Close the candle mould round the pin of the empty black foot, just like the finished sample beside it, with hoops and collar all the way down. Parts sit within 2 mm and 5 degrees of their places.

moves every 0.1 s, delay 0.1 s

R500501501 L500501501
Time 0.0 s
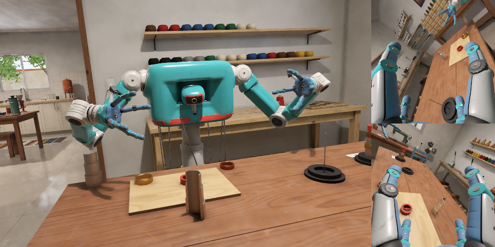C510 R463523421595507470469527409126t500427623i572500623m500572623r428500623e390552498 L600514468420507440441511580126t500573623i573500623m500427623r427500623e625556555

Ri502500499r498500499
Ri509500496r491500496
Ri512500494r488500494
Ri520500488r480500488
hold
Ri513500491r487500491
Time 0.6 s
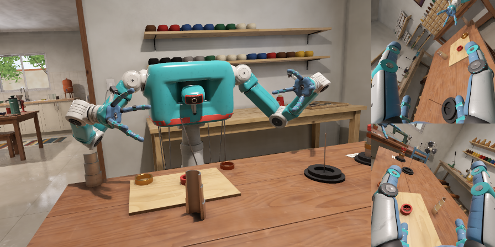C510 R463523421595507470469527409126t500427623i587500616m500572623r413500616e390552498 L600514468420507440441511580126t500573623i573500623m500427623r427500623e625556555

hold
hold
R498501501t500501500m500499500
R492503503500503503500t500509500m500491500
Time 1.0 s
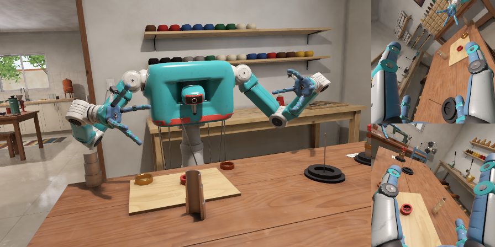C510 R463523421595507470469527409126t500428623i595500610m500572623r405500610e390552498 L600514468420507440441511580126t500573623i573500623m500427623r427500623e625556555

R484505507500505507500t500512500m500488500
R476506511501508510500t500511500m500489500
R470507513502511513500t500509499m500490499
R468507513502512514500t500507500m500490500
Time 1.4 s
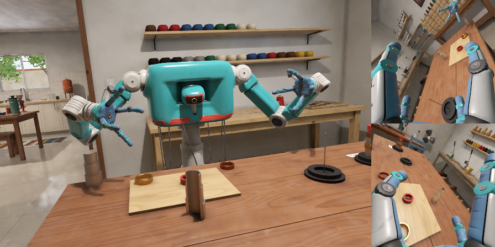C510 R453526425589521459454523414105t500441623i595500610m500559624r405500610e381547507 L600514468420507440441511580126t500573623i573500623m500427623r427500623e625556555

R468508513502511514500t500505500m500489500
R469508513503511514500t500505500m500488500 L500501500
R469508513504512514500t500506500m500489500
R469508513505512514500t500507500m500489500
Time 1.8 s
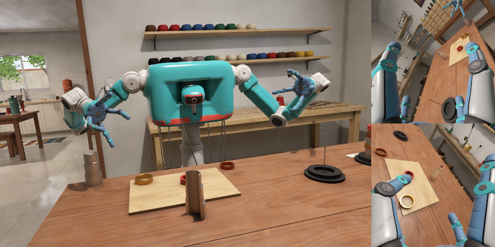C510 R441529430576538447438516423088t500447623i595500610m500548623r405500610e373540515 L600514468420507440441511580126t500573623i573500623m500427623r427500623e625556555

R469508513506511513500t500508500m500490500
R469508512506511513500t500508500m500495500
R468510512506512513500t500508500m500495500
R469512510507512513500t500510500
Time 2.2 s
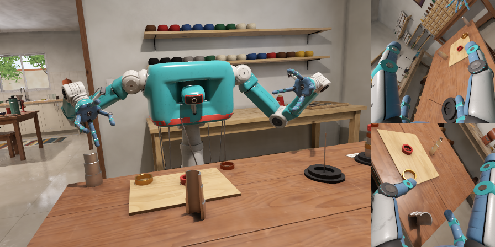C510 R426532435556557440423508436069t500456623i595500610m500538623r405500610e366531525 L600514468420507440441511580126t500573623i573500623m500427623r427500623e625556555

R472514508507511512500t500507499i501500499m500487497r499500499
R482516502506509509500t500502500i502500498m500499500r498500498
R492517497505507507500t500502500m500501500
R497512496503504504500
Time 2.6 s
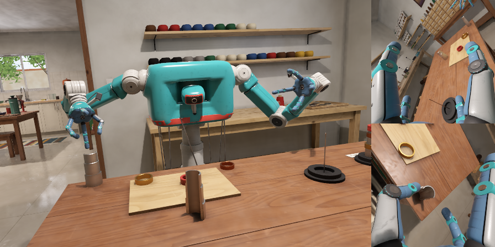C510 R416540437535571439413501450057t500463623i595500610m500533623r405500610e363524529 L600514468420507440441511580126t500573623i573500623m500427623r427500623e625556555

hold
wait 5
R500502501
hold
R500502500
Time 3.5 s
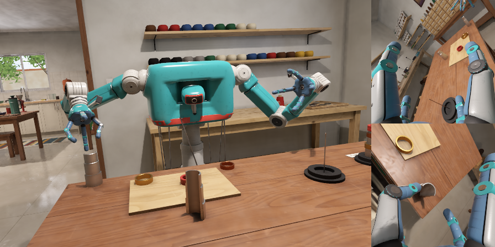C510 R416540437534572439413500451057t500465623i595500610m500535623r405500610e363524529 L600514468420507440441511580126t500573623i573500623m500427623r427500623e625555555

R500502500
hold
R501505500
R502511499
R503517497500499500500
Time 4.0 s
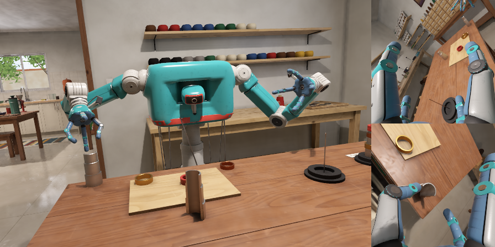C510 R416542436534572439413500451057t500465623i595500610m500535623r405500610e363525529 L600514468420507440441511580126t500573623i573500623m500427623r427500623e625555555

R505523494
R507524491500499500500
R506522491
R505517492
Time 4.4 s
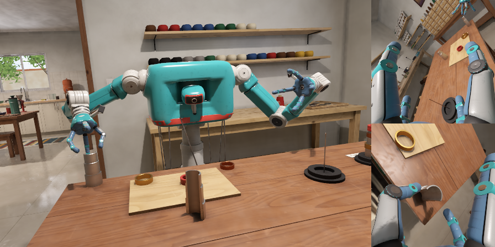C510 R418550434535572440413500450057t500465623i595500610m500535623r405500610e364528527 L600514468420507440441511580126t500573623i573500623m500427623r427500623e625555555

R504513494
R502508496
R501504498
hold
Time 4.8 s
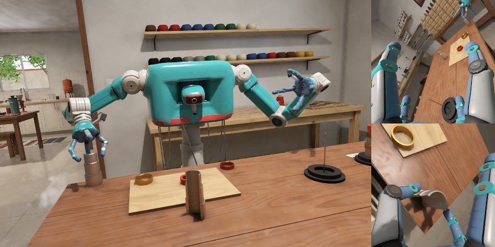C510 R420555431535572440414500450057t500465623i595500610m500535623r405500610e366530524 L600514468420507440441511580126t500573623i573500623m500427623r427500623e625555555

hold
R500501501
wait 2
R499501501
hold
R500501501
